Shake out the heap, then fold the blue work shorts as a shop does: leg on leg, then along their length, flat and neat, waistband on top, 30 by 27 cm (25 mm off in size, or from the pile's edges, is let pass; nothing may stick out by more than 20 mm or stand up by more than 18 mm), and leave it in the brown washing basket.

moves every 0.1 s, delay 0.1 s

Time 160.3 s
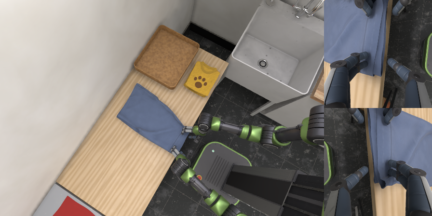C577 R540843288441580491425450543044t500469646i512530647m488530646e640770277 L525843262478580555575550457043t500531646i512471647m488469647e585770181

hold
R501501499 L501500500
R502500498 L503500499m500501500
R503500497 L504500498
R505500497 L505500497m500501499
R506500496 L506500496
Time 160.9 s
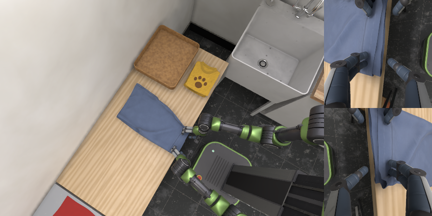C577 R541843287441580491425450543045t500469646i512530647m488531647e641770277 L526843261478580555575550457044t500531646i512471647m488469647e586770181

R507500496m500498500 L507500496
R508500495 L508500495
R509500495m500497500 L509500495m500503500
R509500495 L509500494
R509499495m500496500 L509500495
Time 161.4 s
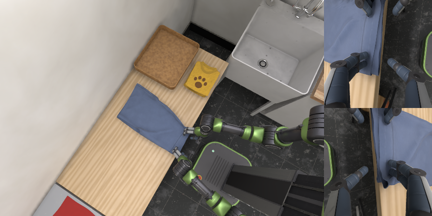C577 R543843286441580491425450543045t500469646i512530647m488532647e644769276 L528843260478580555575550457044t500531646i512471647m488468647e588769178

R509499495 L509500495m500504499
R508500495m500495499 L509500495
R508500496m500495499 L508500495
R507500496m500495499 L507499496
R506500497m500495499 L505499497
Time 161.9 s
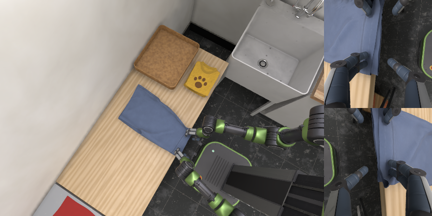C577 R546843284441580491425450543045t500469646i512530647m488531647e647769275 L531843258478580555575550457043t500531646i512471647m488469646e591769176

R504500497 L504500498m500504500
R503500498 L503500498
Rm500495499
hold
hold
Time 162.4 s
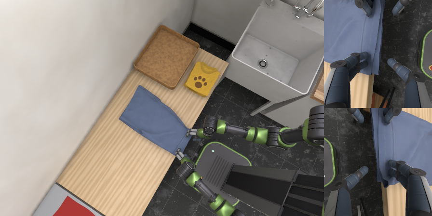C577 R547843284441580491425450543044t500469646i512530647m488530647e648769275 L532843257478580555575550457043t500531646i512471647m488470647e591769176

Rm500495499
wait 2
R501500499501499502500m500495499 L501500499501500502500
R501500499502499505500 L501500499503500505500
R502500499504500508500 L501500499505500508500
R502500500506500511500 L501500500507500510500m500502499
R501500500508500513500 L500500500508500513500
R500500501509500515500 L499500500509500514500
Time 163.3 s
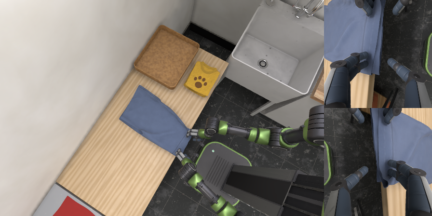C577 R547843284435575494429442541043t500469646i512530647m488528646e653769274 L532843257472575559571558460042t500531646i512471647m488472646e595769172

R498499502509500515500m500498500 L498499501509500515500
R498499503509500516500m500500501 L497499501509500516500m500499501
R496498504509500516500m500503501 L496499502509500516500m500498501
R496499504509500516500 L495499502509500516500
R495498505509500515500m500503500 L494499502509500515500
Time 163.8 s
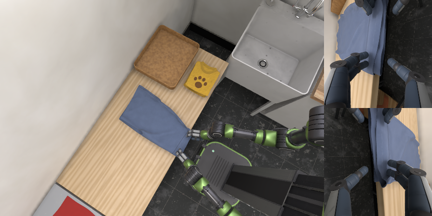C577 R546843285420561502443424533043t500469646i512530647m488528647e660767273 L530843258458561567557576467043t500531646i512471647m488471647e599767166

R496498505508500514500 L494498502509500514500
R494493505506500511500 L492493504507500511500
R492488505504500507500 L491488504
R493489504 L493489504502500504500
hold
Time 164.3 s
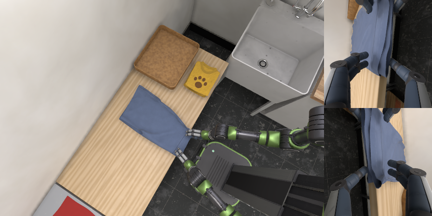C577 R543841287412547507456414526044t500469646i512530647m488530647e663767272 L527841259450547572544586475043t500531646i512471647m488471647e601767164

hold
hold
hold
R501497500 L501497499
R501495500 L500494500
R501492500501500501500 L500491500
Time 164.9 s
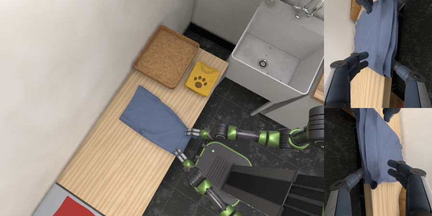C577 R542839288412547507456414525044t500469646i512530647m488530647e663767272 L527839260449546572543587475043t500531646i512471647m488471647e601767164

R500490500 L500490500
R500490500 L500490500
R499491500 L499491500
R498494501 L498494501500500499500
R497496502 L496496502
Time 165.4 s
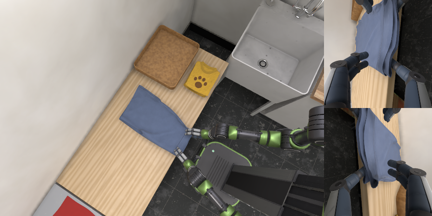C577 R542836288411546507457413525044t500469646i512530647m488530647e664766272 L526836260449546572543587475043t500531646i512471647m488471647e601766163

R495498503 L495498503
R495499503 L495500503
L497500502
hold
hold
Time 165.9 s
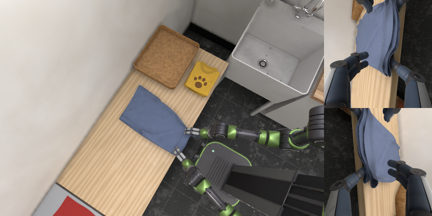C577 R540835289411546507457413524044t500469646i512530647m488530647e662767272 L524835261449547572544586475043t500531646i512471647m488471647e600767165

hold
R500500500t500503500i500498500m500497500 L500500500t500499500m500501500
R500501500t500505499i500496499m500496499 L500501500t500494498i500504499m500504499
R499502501500501500500t500503500i500497500m500497500 Lt500496500i500504500m500504500
Rt500505499i500497499m500497499 L500502500t500494498i500504499m500504499
R499502501t500513496i500490498m500490498 Lt500486496i500511498m500511498
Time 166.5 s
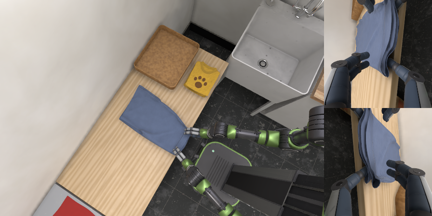C577 R540836289412546508457413525037t500472645i512527646m488526646e662767272 L524836261449547572544586475035t500526645i512474646m488474646e600767165

Rt500504500i500496500m500496500 L500502500t500496500i500504500m500504500
R500502500t500502501i500497501m500497501 L500502500t500498502i500503501m500503501
R500502500t500500502i500498501m500498501 L499502500501500501500t500500502i500502501m500502501
Rt500502501i500497501m500497501 Lt500497501i500504501m500504501
R499501500t500504500i500496500m500496500 L499501501t500495500i500504500m500505500
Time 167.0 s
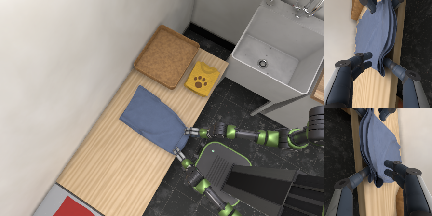C577 R540837289412546508457413525024t500479645i512520646m488520646e661767272 L524837261449546573543587475022t500520645i512480646m488481647e600767165

R499501500t500504500i500496500m500496500 L500501501t500496500i500505500m500505500
R499502500t500504500i500495500m500495500 L500502501t500495500i500505500m500505500
Rt500504500i500496500m500495500 Lt500495500i500505500m500505500
R500502501t500504500i500496500m500495500 L499502500t500495500i500505500m500505500
R500502501t500504500i500495500m500495500 Lt500495500i500505500m500505500
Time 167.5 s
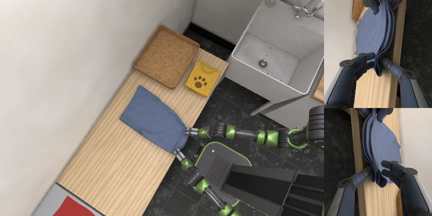C577 R539837289412546508457413525013t500484645i512515646m488514647e661767273 L524837262449546573543587476008t500513645i512487647m488488647e600767166

Rt500504500m500495500 L499502500t500495500i500505500m500505500
R500501500t500504500i500495500m500495500 L500501500t500495500i500505500m500505500
Rt500505500i500495500m500495500 Lt500494500i500506500m500506500
Rt500505500i500495500m500495500 Lt500498499i500507499m500507499
Rt500505500i500495500m500494500 Li500508499m500508499
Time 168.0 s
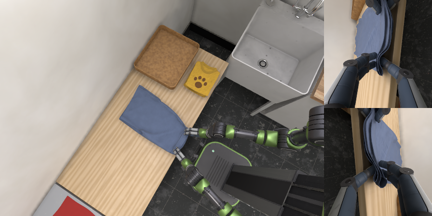C577 R539838290412546508457413525004t500488646i512509647m488509647e660767273 L523838262449546573543587476003t500511647i512491648m488491648e599767166

Rt500501499i500494499m500493499 Li500508498m500509498
Ri500493499m500492499 Lt500490496i500506497m500507497
Ri500492499m500492498 Lt500478490i500514493m500514492
Rt500504499i500494499m500495498 Lt500468482i500521488m500522487
Rt500517493i500489495m500487494 Lt500466479i500525486m500525485
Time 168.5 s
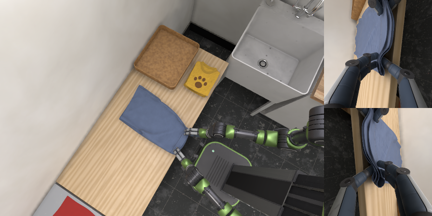C577 R539838290412546508457413525002t500486647i512505648m488505648e660767273 L523838262449546573543587476000t500511646i512494647m488494647e599767166

Rt500528486i500481489m500479489
Rt500534480i500476485m500474484
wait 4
R504498498500500499500t500532481 L504498498
R508496496 L508495495
R513492492 L513492492499500500500
R518489489 L517489490
R521486488499500500500 L520487488
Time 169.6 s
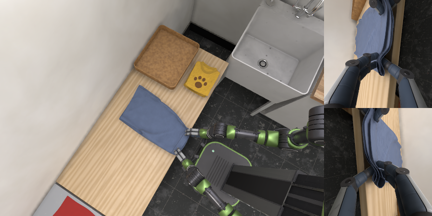C577 R541837288412547508456414525000t500487646i512504647m488505648e664767272 L526837260449546573543587475000t500511646i512494647m488494647e601766163

R523485487499500499500 L522485487499500499500
R523483486 L523484486
R523482486 L523482487
R523482487499499499500 L522482487499500499500
R522481487 L522481487
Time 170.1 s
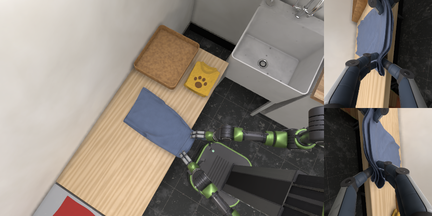C577 R550831283413548508455414526000t500487646i512504647m488505648e674763273 L534831256450548572544586474000t500511646i512494647m488494647e606763155

R521480488499500499500 L521480487499500499500
R520479488499500499500 L520479488
R519478488499500499500 L519478488499500498500
R519477488499500498500 L519478489
R519476489 L519477489499500498500
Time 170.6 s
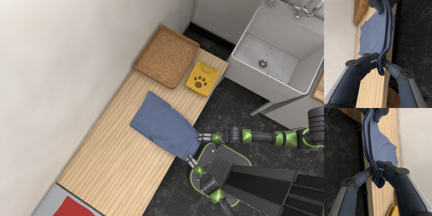C577 R558823279413549507454415527000t500487646i512504647m488505648e683760274 L542823251450550571546585473000t500511646i512494647m488494647e609759146

R518476489499500498500 L519476489
R518475490 L518475489499500498500
R518475489499500498500 L517475489
R517475490 L517475490499500498500
R517475490499500498500 L517475490
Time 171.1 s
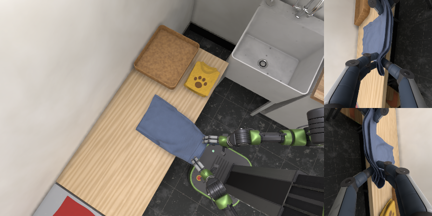C577 R565813275415552506452417528000t500487646i512504647m488505648e690756278 L549814247452552571548583472000t500511646i512494647m488494647e609755137

R516475490498500498500 L517475490499500498500
R516474490498500497500 L516475490499500497500
R516474490 L516475491498500497500
R516474491498500497500 L515474491498500497500
R515475491 L515475492
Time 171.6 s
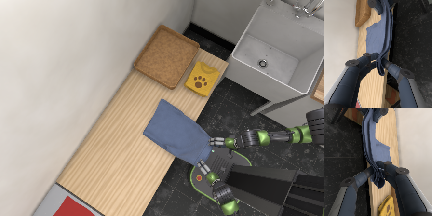C577 R572804271416555505449419529000t500487646i512504647m488505648e695752284 L556804243453554570551581470000t500511646i512494647m488494647e607752130

R513476492498500497500 L513477492499500497500
R511480493 L511480493
R508484495m500474485 L509484494499500498500
R506490497
hold
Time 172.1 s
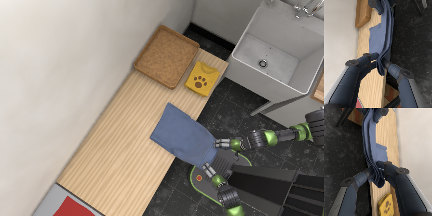C577 R576796268418557504447421531000t500487646i512504647m488505648e697750289 L561796240455557569553579469000t500511646i512494647m488494647e604749126

L501498500
hold
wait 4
R499500500
hold
hold
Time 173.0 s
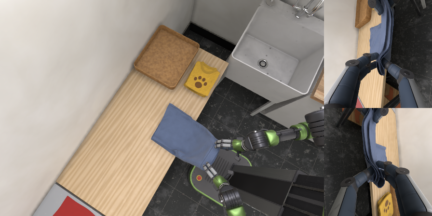C577 R577795268418557504447421531000t500487646i512504647m488505648e697750289 L561795240455557569553579469000t500511646i512494647m488494647e604749126

hold
R503499499501500501500 L502499498501500502500
R506498497502500503500 L505499497502500503500
R508497496503499505500 L507498495503500505500
R508497495504499506500 L508498495504500506500
R509497495504500506500 L508497495504500506500
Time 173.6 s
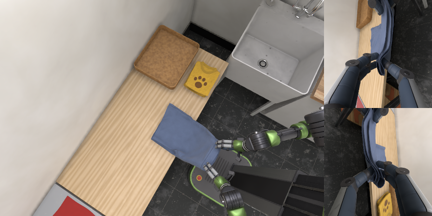C577 R578794267416554505449419529000t500487646i512504647m488505648e698747296 L563795239453554570550581471000t500511646i512494647m488494647e598747121

R509497495504500506500 L508497495504500506500
R509498495504500506500 L508497495504500506500
R508498496503500506500 L507498495504500506500
R506498497502500505500 L505498496
L503499498
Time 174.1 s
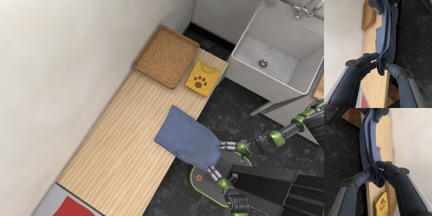C577 R581793265412547508456414525000t500488646i512504647m488505648e694744313 L565793237449547572543587475000t500511646i512494647m488494647e581743116

hold
hold
hold
hold
R496497502500499499500 L496497502
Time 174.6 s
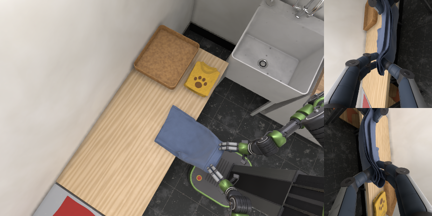C577 R582793265411545508458413525000t500488646i512504647m488505648e693743315 L566793237448545573542587476000t500511646i512494647m488494647e579743116

R491495505 L491495505499500499500
R484491509499500498500 L484491510499500498500
R479488512498500497500 L480488513498500496500
R475486515498500496500 L475485516498500496500
R471485517497500496500 L471485517497500495500
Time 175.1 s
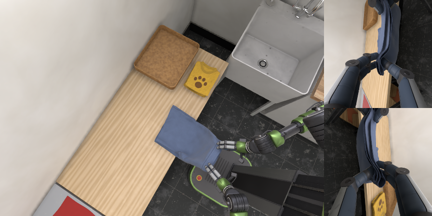C577 R577791268413548507455414525000t500488646i512504647m488505648e698747296 L561791240450548572545586474000t500511646i512494647m488494647e598747121

R469486518497500495500 L469486519497501495500
R467487519497500495500 L467487519497501495500
R467489519497500495500 L467488520497500495500
R467490520497500494500 L467489520497500495500
R467491520496500494500 L467490520496500494500
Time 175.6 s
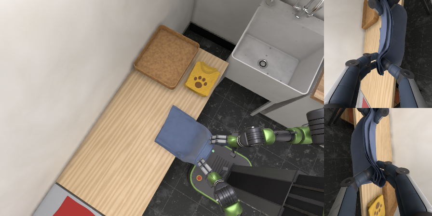C577 R565786274416554505450418528000t500488646i512504647m488505648e686758276 L549786247453554570550582471000t500511646i512494647m488494647e610758142

R467491520496500493500 L467491519496500493500
R468492519496500493500 L468493518496500492500
R470493518496500493500 L470494517496500493500
R475495515496500494500 L475495515496500494500
R481496512497500495500 L480496512497500495500
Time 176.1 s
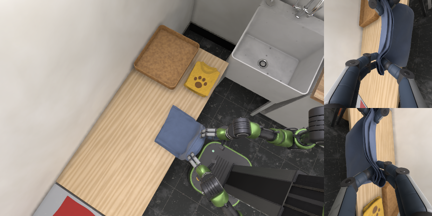C577 R553783281421561502442425533000t500488646i512503646m488505648e664766272 L537783254459561568557575467000t500511646i512494647m488494647e602766163

R489497507 L488497507
R495498503 Li500524486
R499499500500500499500
hold
hold
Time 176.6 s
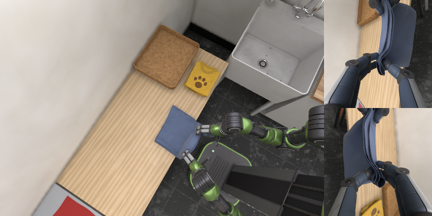C577 R549783284424564501440428534000t500488646i512503646m488505648e658768273 L533783256461564566560572465000t500511646i512494647m488494647e598768168

hold
hold
hold
R498503502 L498503501499500500500
R495507504500500499500 L495507503
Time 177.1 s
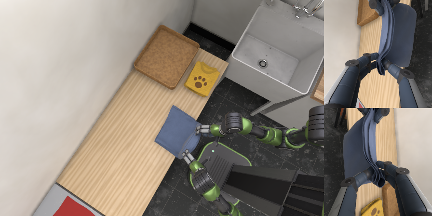C577 R548783284424565501439428534000t500488646i512503646m488505648e658768273 L533783256461564566560572465000t500511646i512494647m488494647e598768168

R490513507499500499500 L490513506499500499500
R487518508499500498500 L486518508499500498500
R483522510498500498500 L482523510499500497500
R481525512498500498500 L481525511498500497500
R480526513498500498500 L480526512
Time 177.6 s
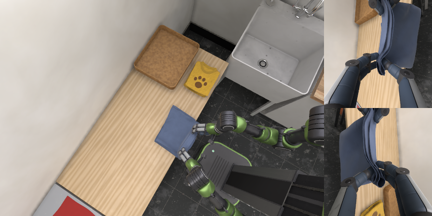C577 R543790287425566500438430535000t500488646i512503646m488505648e653769274 L527790260463566565562570464000t500511646i512494647m488495647e594769172

R480526513499500497500 L480526512498500498500
R480526512499500497500 L479526512498499498500
R480526512499500497500 L479526512498499497500
R480526512498500497500 L479526512
R480526512 L479526512498500497500
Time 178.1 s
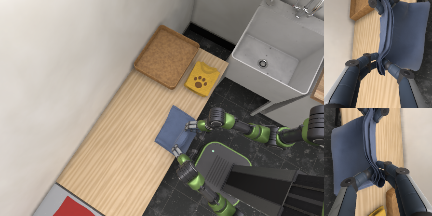C577 R535801292428569498435433537000t500488646i512503646m488505648e644769276 L518800265465569563565567463000t500511646i512494647m488495647e588769178

R479525513498500497500 L479526512498500497500
R480525513 L479525512498500497500
R479525513498501497500 L479525512498500497500
R480526513498500497500 L479526512498500497500
R479526513498500496500 L479526512498500497500
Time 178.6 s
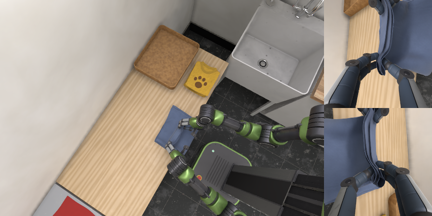C577 R526811297430572497433437539000t500488646i512503646m488505647e635769279 L510811269468572562567563461000t500511646i512494647m488495647e581769185

R479526513498500496500 L479526512498500497500
R479525513498500496500 L479526512497500496500
R479525512498500496500 L479525512497499496500
R479525512498500496500 L479525512497500496500
R479525513498500496500 L479524512498500496500
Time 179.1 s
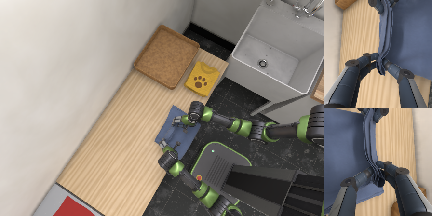C577 R517822302434575494429442540000t500488646i512503646m488505647e623768283 L501822274472576559571558459000t500511646i512494647m488495647e571768193

R479524513498500496500 L478524513498500496500
R478523514498500496500 L477523513498500496500
R478521513498500496500 L477522513497500496500
R479519513497500496500 L479520512497500496500
R482516511498500496500 L482516510
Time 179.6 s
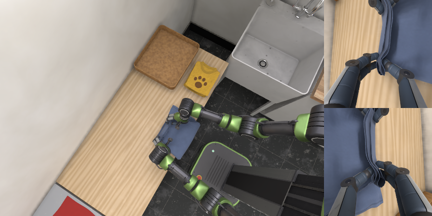C577 R508831307439579492426447542000t500488646i512503646m488505647e610763289 L492831279477579557574553457000t500511646i512494647m488495647e559763202

R486512509498501497500 L486512508498499497500
R492507505 L491507505
hold
hold
hold
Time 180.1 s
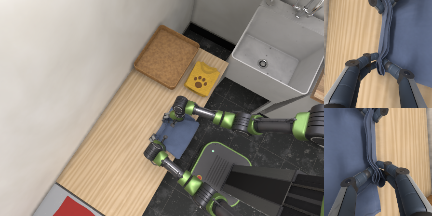C577 R505834309441580491425450544000t500488646i512503646m488505647e603761291 L488835281478580555575550457000t500511646i512494647m488495647e554760206

hold
R500500500
hold
hold
hold
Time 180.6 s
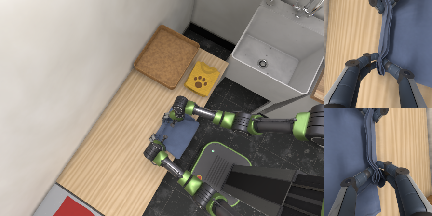C577 R504835309441580491425450543000t500488646i512503646m488505647e603760291 L488835281478580555575550457000t500511646i512494647m488495647e554760206

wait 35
R499499501 L498499501
R496499502t500531481i500479487 L496499502t500468481i500523487m500524487
R495499503t500520489i500489493m500486492 L495498503t500479488i500513492m500513492
R496498503t500498497i500511499m500509498 L496498502t500502497i500491499m500491499
R497497502t500482500i500525500m500521499 L497497502t500519499i500478500m500478500
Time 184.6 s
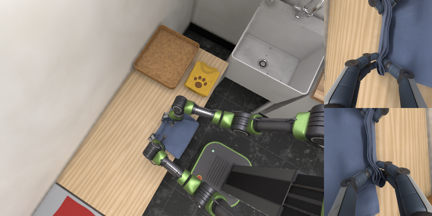C577 R503835310441580491425450544001t500488645i512506646m488506647e601760292 L487835282478581555575550457001t500511645i512492646m488493646e552760207

R497495502t500478501i500526501m500525500 L497496502t500523500i500475500m500474500
R497495502t500480501i500522500m500523500 L497495502t500522501i500479500m500479500
R497494502t500492500i500509500m500512500 L497494502t500509500i500491500m500490500
R497494502m500504500 L497494502t500501500i500498500m500498500
R497494502t500501500i500499500 L497494502
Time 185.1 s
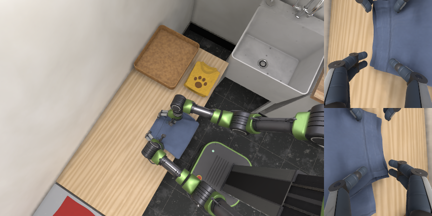C577 R502833311441580491425450543048t500467645i512532646m488532646e600759293 L485833283478580555575550457048t500534645i512468646m488468646e551759208

R497494502 L497494502
R497493502m500499500 L497494502
R497492502 L497492502
R497490501 L498490501
R498487501 L499487501
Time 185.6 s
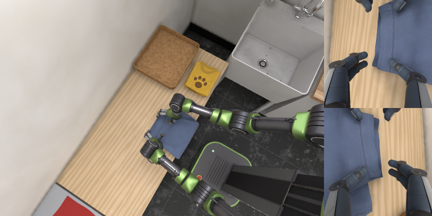C577 R500830312441580491425450543047t500467645i512531646m488531646e599758293 L484831284478581555575550457046t500532645i512469646m488469647e550758209

R500484500 L500483500
R501480499 L500479500
R501477499 L501477499
R501477499 L501478499
R501480500 L501481499
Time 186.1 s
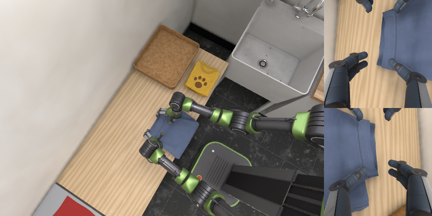C577 R500823312441580491425450543047t500467645i512531646m488531646e600759293 L484823284478580555575550457046t500532645i512469646m488469647e551759208

R501487500 L501487499
hold
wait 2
R501499499 L501499500
hold
hold
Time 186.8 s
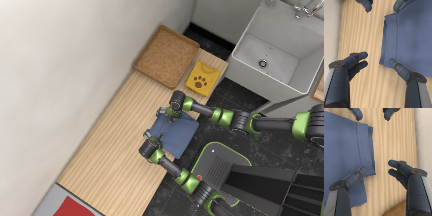C577 R500820312441580491425450543047t500467645i512531646m488531646e600759293 L484820284478581555575550457046t500532645i512469646m488469647e551759208

hold
hold
R502499499
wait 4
R508496497501500501500t500499500i500501500m500501500 L508497495501500502500t500501500i500499500m500499500
R517494493503500503500t500498500i500503500m500503500 L516494490502500504500t500503500i500498500m500497500
R529491489505500505500 L527492484503500507500
